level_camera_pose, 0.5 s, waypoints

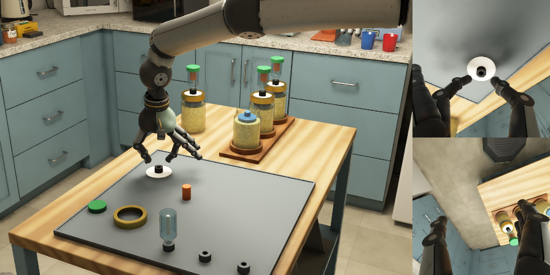R 470 283 1480, 0 100 0, -67 0 -74, 126, tips 0 -75 145, 23 74 147, 0 74 147, -23 74 147. L -117 556 1136, -1 99 13, -99 0 -12, 35, tips 0 27 145, 23 -102 129, 0 -25 147, -23 -102 129. Base. Camera 615, 0 40 92, 100 -1 0
R618571620500600500433500426126t500500500i500500500m500500500r500500500 L471639534499599513401500488035t500500500i500500500m500500500r500500500 B500500500

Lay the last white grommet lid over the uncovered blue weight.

L471641534499599513401500487035
